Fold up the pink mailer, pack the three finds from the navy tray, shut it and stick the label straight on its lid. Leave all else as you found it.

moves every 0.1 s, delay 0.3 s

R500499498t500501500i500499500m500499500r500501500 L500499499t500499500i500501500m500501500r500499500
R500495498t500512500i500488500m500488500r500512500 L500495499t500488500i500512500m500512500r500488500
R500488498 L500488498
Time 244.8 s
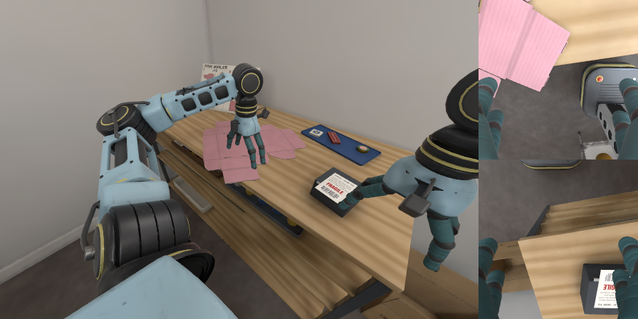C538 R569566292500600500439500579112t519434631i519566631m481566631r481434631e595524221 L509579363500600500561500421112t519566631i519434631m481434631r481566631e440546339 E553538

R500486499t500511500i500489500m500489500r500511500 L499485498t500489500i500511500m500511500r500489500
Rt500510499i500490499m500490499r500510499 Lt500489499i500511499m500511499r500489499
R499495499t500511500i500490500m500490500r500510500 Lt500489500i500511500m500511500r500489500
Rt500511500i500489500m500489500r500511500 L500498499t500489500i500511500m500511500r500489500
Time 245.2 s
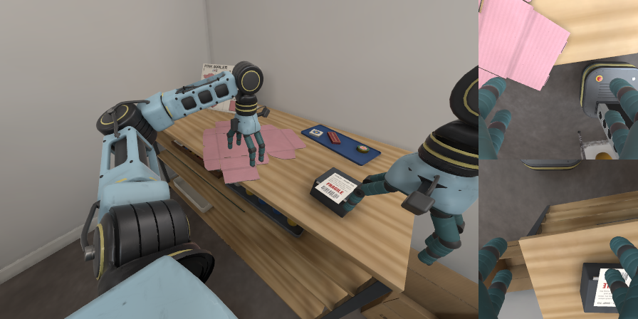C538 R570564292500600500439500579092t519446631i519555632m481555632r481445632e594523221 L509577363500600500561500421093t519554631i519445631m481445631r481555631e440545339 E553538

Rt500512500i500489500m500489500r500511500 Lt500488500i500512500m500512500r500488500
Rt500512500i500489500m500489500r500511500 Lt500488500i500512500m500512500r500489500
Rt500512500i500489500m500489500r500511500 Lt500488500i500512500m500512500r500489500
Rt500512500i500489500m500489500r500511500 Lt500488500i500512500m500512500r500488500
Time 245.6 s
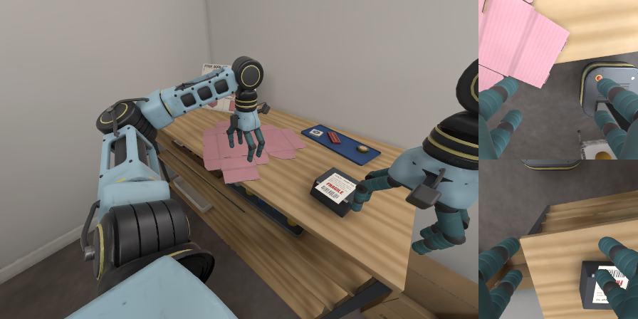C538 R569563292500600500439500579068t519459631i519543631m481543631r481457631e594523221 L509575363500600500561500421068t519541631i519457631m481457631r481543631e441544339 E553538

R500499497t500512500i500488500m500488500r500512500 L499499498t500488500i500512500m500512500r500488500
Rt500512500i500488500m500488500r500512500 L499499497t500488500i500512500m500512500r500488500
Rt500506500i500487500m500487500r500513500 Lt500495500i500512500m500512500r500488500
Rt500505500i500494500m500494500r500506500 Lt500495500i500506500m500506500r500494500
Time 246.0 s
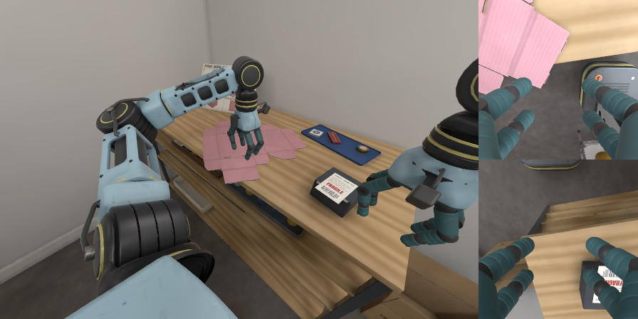C538 R569563292500600500439500579041t519473631i519531632m481531632r481469632e594523221 L509575363500600500561500421040t519526631i519470631m481470631r481530631e441544339 E553538

Ri500494500m500494500r500506500 Li500505500m500505500r500495500
Rt500507498i500492497m500492497r500508497 Lt500493498i500508497m500508497r500492497
Rt500502499i500497499m500497499r500503499 Lt500499499i500502499m500502499r500498499
Rt500499500i500499500m500499500r500501500 Lt500501500r500499500 E497501
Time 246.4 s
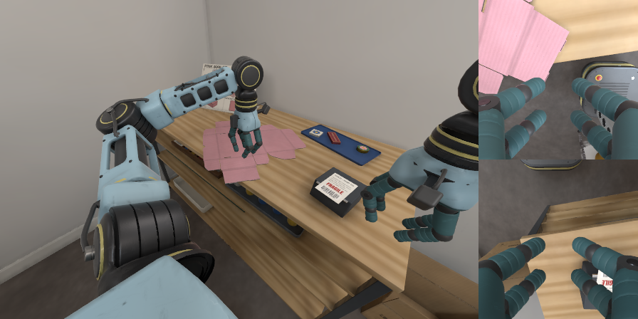C538 R569562292500600500439500579022t519482631i519520632m481520632r481480632e594523221 L509575362500600500561500421021t519518631i519481631m481481631r481520631e441544339 E553538

Li500498501m500498501 E480504
E451509
E416516
E386521
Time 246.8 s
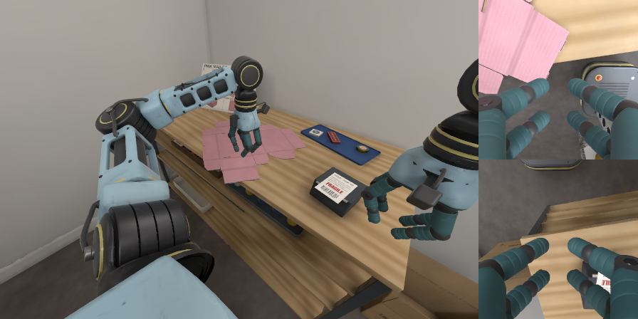C538 R568562293500600500438500578019t519483631i519517631m481517631r481483631e594523222 L507575363500600500562500422019t519518631i519483630m481483630r481518631e439544338 E552538

E367525
E363526
E376524
L501499499 E403518
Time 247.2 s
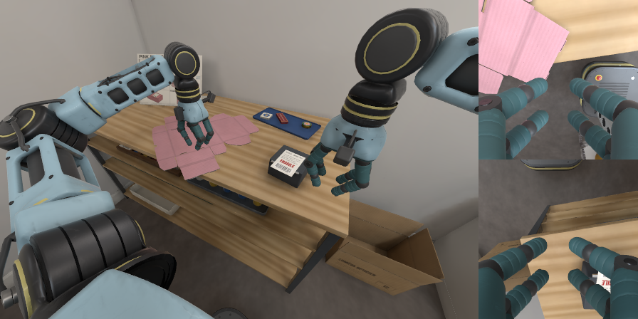C542 R538561314500600500412500547020t519482631i519518631m481518631r481482631e590521259 L454574353500600500588500453020t519518631i519482631m481482631r481518631e401543303 E528543

E440511
hold
hold
hold
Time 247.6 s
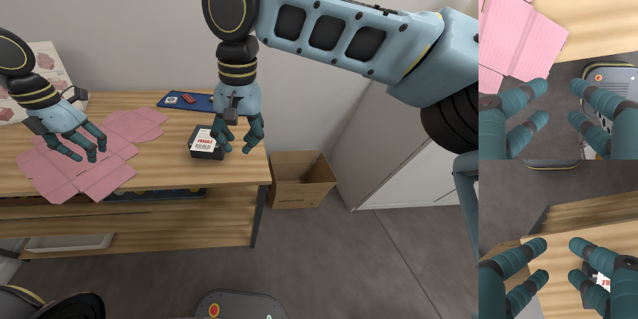C548 R497559321500600500400500502020t519482631i519518631m481518631r481482631e568520295 L404572318500600500600500498020t519518631i519482631m481482631r481518631e380541250 E501548

hold
hold
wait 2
R501497499 L501496499
R501492499e499493500 L501492499e500495501
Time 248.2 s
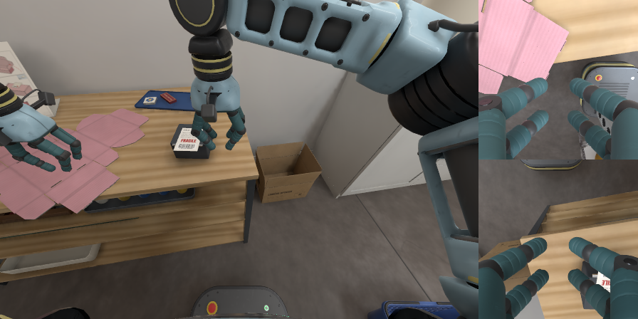C548 R495559321500600500400500500020t519482631i519518631m481518631r481482631e566520297 L402572316500600500600500500020t519518631i519482631m481482631r481518631e379541247 E500548

R501486499e499486500 L501486499e500488501
R501480498e500479500 L501480499e500481501
R501475498e500475500 L501474498e500475501
R501469498e499472500 L501468499e500471501
R501465499e498470499 L501464499e501468501
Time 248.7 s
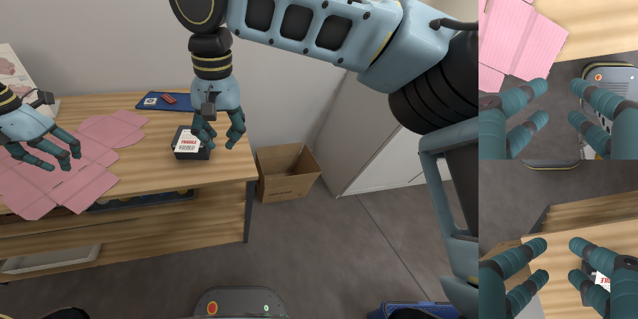C548 R495559321500600500400500500020t519482631i519518631m481518631r481482631e566520297 L402572316500600500600500500020t519518631i519482631m481482631r481518631e379542247 E500548

R501467499e498471499 L501466499e501469502
R501469499e498472500 L501469499e501471501
R501471499e499472500 L501471499e500472501
R501471499e499472500 L501471499e500471500
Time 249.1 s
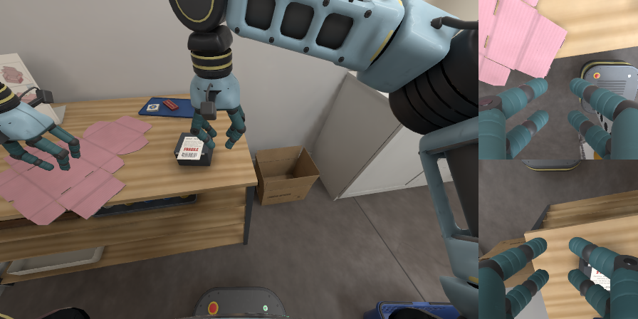C548 R495557321500600500400500500020t519482631i519518631m481518631r481482631e566519297 L402570316500600500600500500020t519518631i519482631m481482631r481518631e379541248 E500548

R502473499e500473500 L501472499e500472500
R502474499e500474500 L501473498e500473500
R502473499e499474500 L501472499e500473501
R501473499e499474500 L501473499e500473501
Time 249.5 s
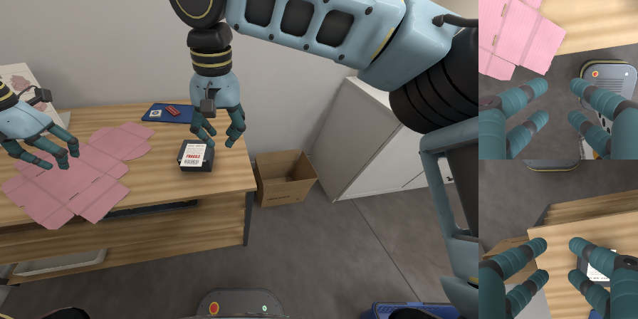C548 R495557321500600500400500500020t519482631i519518631m481518631r481482631e566520296 L402570316500600500600500500020t519518631i519482631m481482631r481518631e380542248 E500548

R501473499e499474501 L501473499e500473501
R501472498e499473501 L501473499e500472500
R501472498e499472501 L501472498e500471500
R501470499e499471500 L501470498e500469500
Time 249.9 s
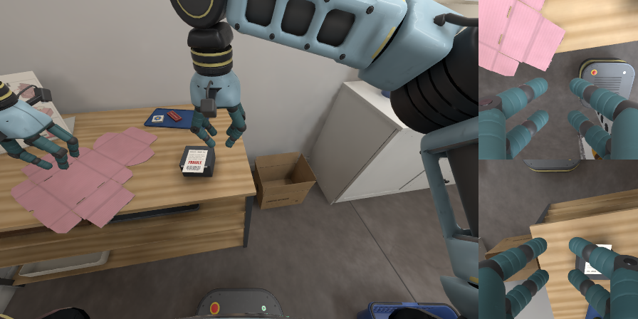C548 R495557321500600500400500500020t519482631i519518631m481518631r481482631e566519296 L402570316500600500600500500020t519518631i519482631m481482631r481518631e379541248 E500548

R501470499e499471500 L502469499e500470501
R501470499e499471500 L502469499e500470501
R501471499e499471500 L501470499e500470501
R501471499e499472500 L501471499e500470500
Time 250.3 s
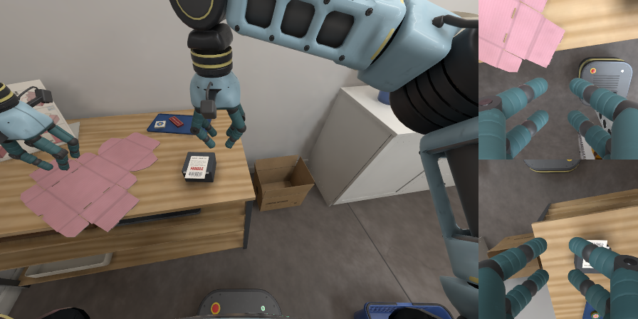C548 R495557321500600500400500500020t519482631i519518631m481518631r481482631e566520296 L402570316500600500600500500020t519518631i519482631m481482631r481518631e379542247 E500548

R501471498e499473500 L501471499e500471500
R501472498e499474500 L501472499e500472501
R502474498e500474501 L501474499e500473500
R502478499e501475501 L501478498e500474499
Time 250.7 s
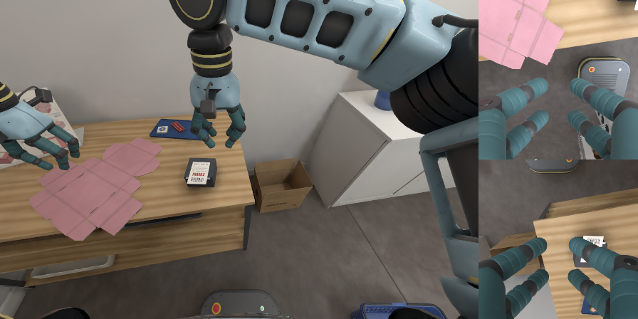C548 R495557321500600500400500500020t519482631i519518631m481518631r481482631e566520296 L402570316500600500600500500020t519518631i519482631m481482631r481518631e380542247 E500548

R502484499e500480501 L501483498e500480499
R501490499e500488501 L502489499
hold
hold
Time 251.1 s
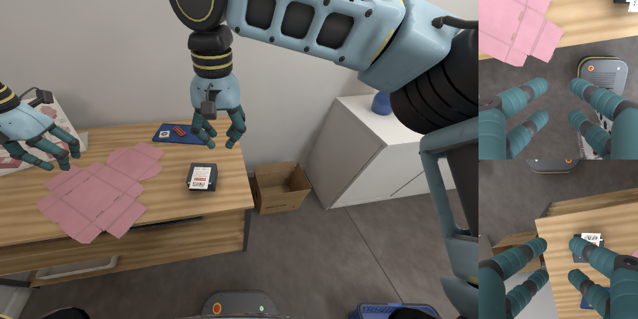C548 R495559321500600500400500500020t519482631i519518631m481518631r481482631e566520297 L402572316500600500600500500020t519518631i519482631m481482631r481518631e379542247 E500548

hold
hold
L501498498
B500502499
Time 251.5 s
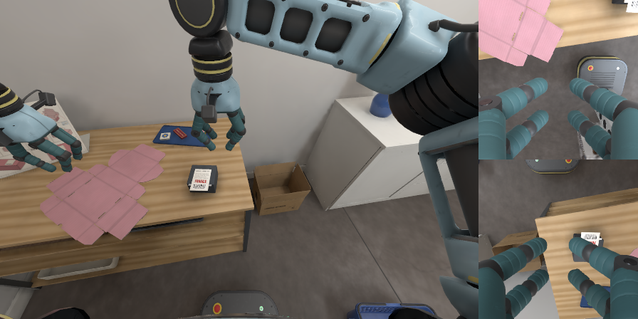C548 R495559321500600500400500500020t519482631i519518631m481518631r481482631e566519297 L402572316500600500600500500020t519518631i519482631m481482631r481518631e379541247 E500548

B499506498
B498513495
B496519493
L498500498 B495526490
B494531488
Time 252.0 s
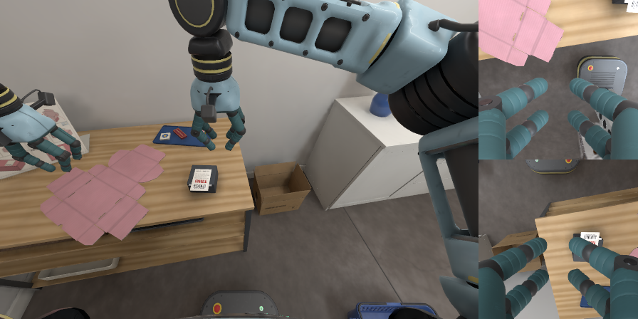C548 R495559321500600500400500500020t519482631i519518631m481518631r481482631e565519297 L402572316499600500600501500020t519518631i519482631m481482631r481518631e378541247 E500548

B494537486
B493541484
B493546483
B492550481
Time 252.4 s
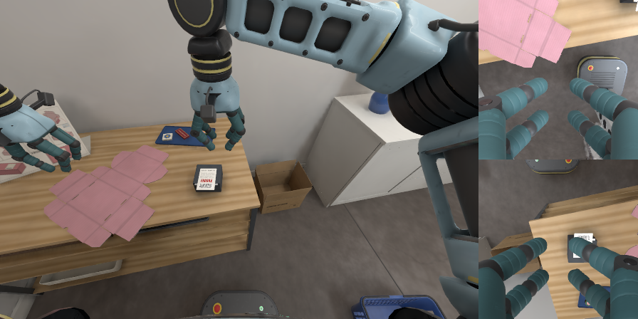C548 R495559321500600500400500500020t519482631i519518631m481518631r481482631e566519297 L402572316500600500600500500020t519518631i519482631m481482631r481518631e379541247 E500548

B491554480
B490557478
B490560477
B490562476
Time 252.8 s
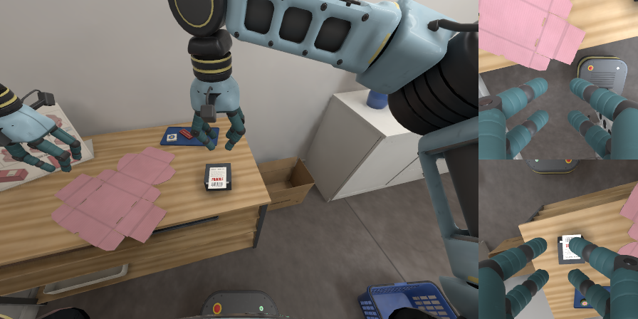C548 R495559321500600500400500500020t519482631i519518631m481518631r481482631e566519297 L402572316499600500600501500020t519518631i519482631m481482631r481518631e379541247 E500548

B490563476
B490564476
B490564476
B490563476
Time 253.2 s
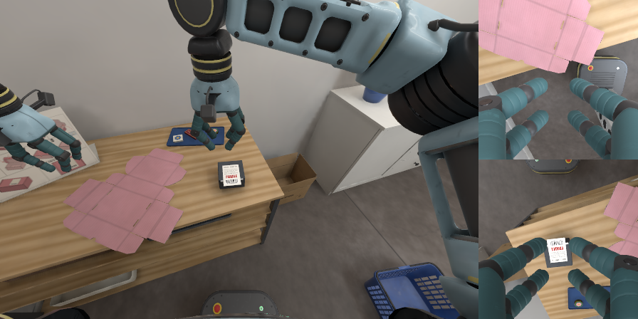C548 R495559321500600500400500500020t519482631i519518631m481518631r481482631e569519298 L402572316500600500600500500020t519518631i519482631m481482631r481518631e382541247 E500548

B490561476
B490560477
B490558478
B491555479
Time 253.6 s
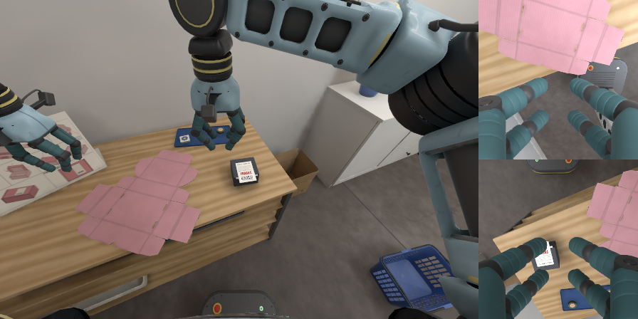C548 R495559321500600500400500500020t519482631i519518631m481518631r481482631e569519298 L402572316500600500600500500020t519518631i519482631m481482631r481518631e383541247 E500548

B492551481
B492547482
B493542484
B494537486
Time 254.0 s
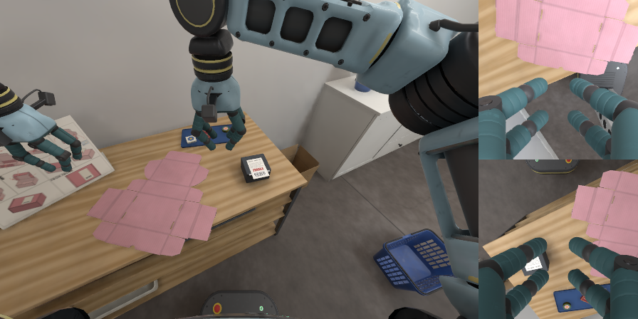C548 R495559321500600500400500500020t519482631i519518631m481518631r481482631e567519297 L402572316500600500600500500020t519518631i519482631m481482631r481518631e380541247 E500548

B495532488
B495526490
B496520492
B497514495
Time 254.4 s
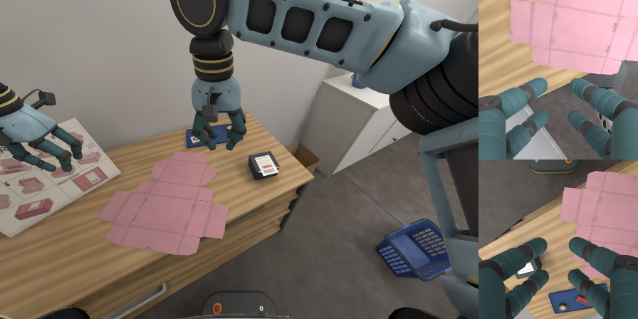C548 R495559321500600500400500500020t519482631i519518631m481518631r481482631e567519297 L403572316500600500600500500020t519518631i519482631m481482631r481518631e380541247 E500548

B499508497
hold
hold
hold
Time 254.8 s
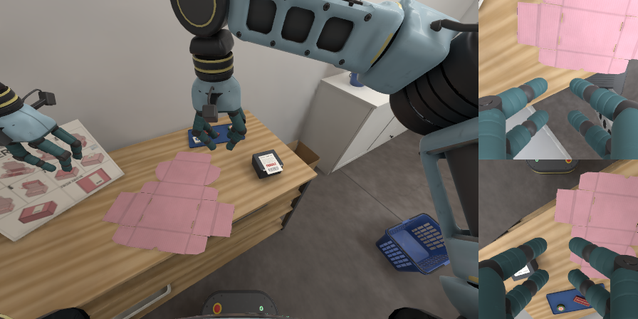C548 R495559321500600500400500500020t519482631i519518631m481518631r481482631e568519297 L403572316500600500600500500020t519518631i519482631m481482631r481518631e380541247 E500548

hold
hold
R499523504502500500500 L495515508501517501500
R500546511504499500500 L491530518502535502500
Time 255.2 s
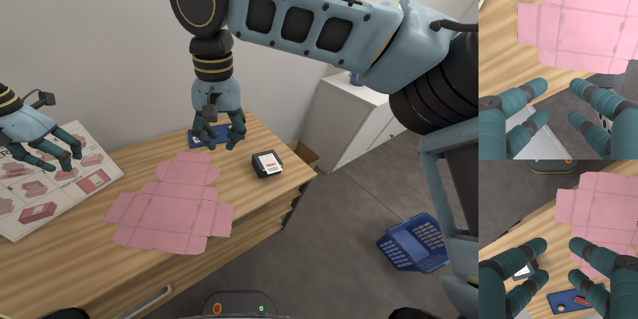C548 R495559321500600500400500500020t519482631i519518631m481518631r481482631e566519297 L402572316499600500600501500020t519518631i519482631m481482631r481518631e379541247 E500548

R500566518506499500500e504525511 L488543526504549504500
R500572520507499500500e502526511 L486547529505554504500e500510507
R499573519508499500500e500526510 L485548528506555505500e500512507
R498573518508499500500e498527509 L484549527507556505500
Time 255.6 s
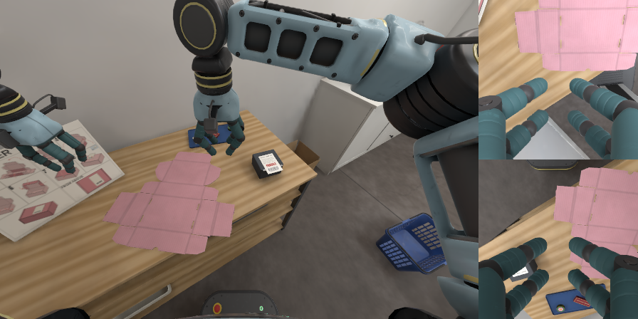C548 R495573325501600504400501500020t519482631i519518631m481518631r481482631e567524299 L399581322498600502593503465020t519518631i519482631m481482631r481518631e379542248 E500548

R498572518509499500500 L484548526507556505500
R499573519510499500500 L484548526508556505500
R499573519511499500500 L485547527508555506500
R499573519512499501500e488531506 L485547527509555506500
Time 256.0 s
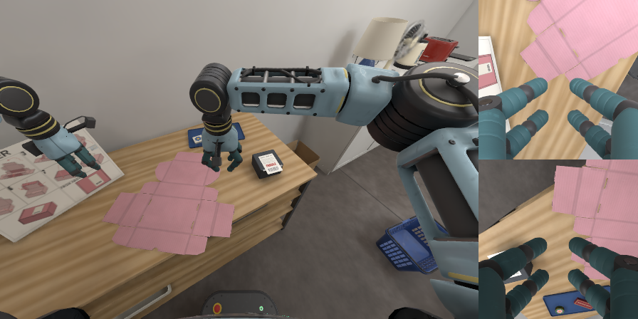C548 R494594331501599511400501499020t519482631i519518631m481518631r481482631e567533302 L395595330497600509562509422020t519518631i519482631m481482631r481518631e380545250 E500548

R498573519512498501500e486530504 L485546526509555506500
R498573518513498501500 L484546525510556507500
R498573518513498501500 L484545524510556508500
R498573518513498502500 L485545524510555509500
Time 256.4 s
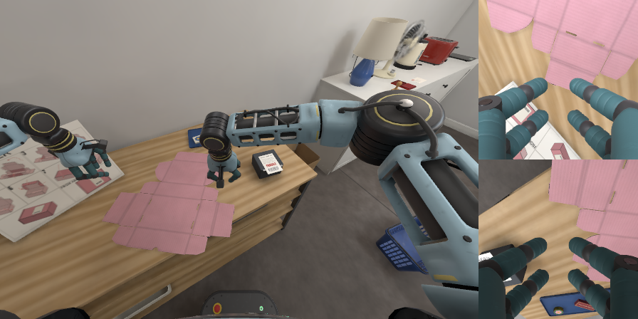C548 R493618337501597523400501498020t519482631i519518631m481518631r481482631e563543304 L390611339500598518505518402020t519518631i519482631m481482631r481518631e380547254 E500548

R499574518513497502500 L486544523510555510500
R499570516512497502500e480542494 L486543522510554511500
R500550511509498501500 L487542520511554513500
R500527505506499501500 L488542518512553515500
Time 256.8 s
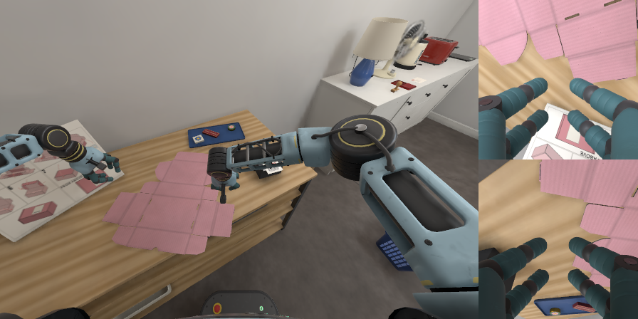C548 R492642344499593536400501496020t519482631i519518631m481518631r481482631e558555304 L385626348506597526446524420020t519518631i519482631m481482631r481518631e382549260 E500548

L489542516513553516500
L490543516514552517500
L490544516514551518500
L491543517514548518500
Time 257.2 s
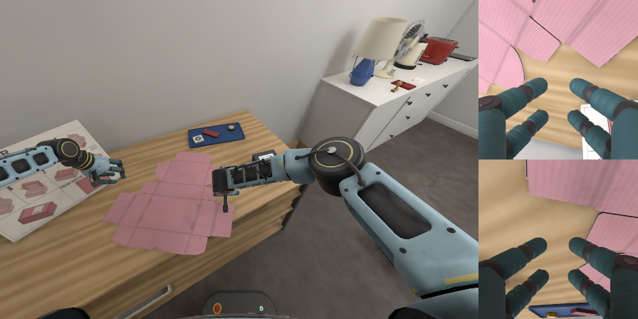C548 R492655347498590543400500494020t519482631i519518631m481518631r481482631e554563303 L381640354510594532407520468020t519518631i519482631m481482631r481518631e386555267 E500548

L494532511510535514500
hold
L500506501503508504500
hold
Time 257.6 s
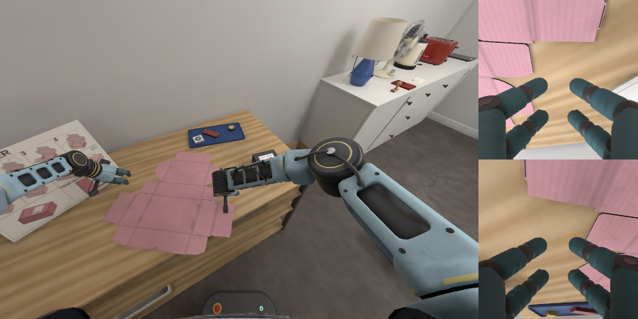C548 R492655347498590543400500494020t519482631i519518631m481518631r481482631e554563303 L378653360513591540403504522020t519518631i519482631m481482631r481518631e391566274 E500548

hold
hold
hold
hold
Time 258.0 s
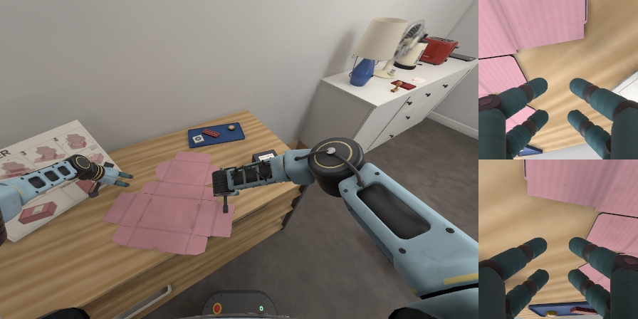C548 R492655347498590543400500494020t519482631i519518631m481518631r481482631e554563303 L377655361512590541404500529020t519518631i519482631m481482631r481518631e392567274 E500548

hold
L502498498
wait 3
R502509500 L502507499
R503518501 L503516500
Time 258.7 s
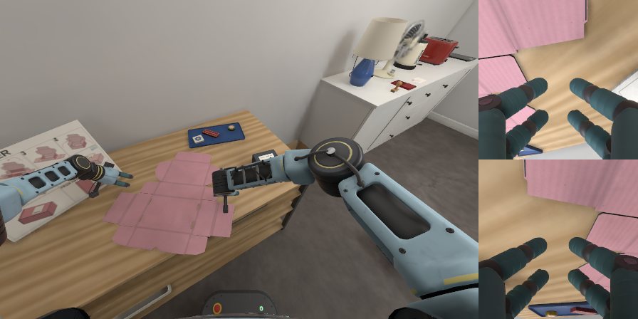C548 R492655347498590543400500494020t519482631i519518631m481518631r481482631e554563303 L377655361512590541404500529020t519518631i519482631m481482631r481518631e392567274 E500548

R503524501 L503522500
R502524501 L503524500500499500500
R502522500e497522493 L502521499
R501517498e498520494 L502517497
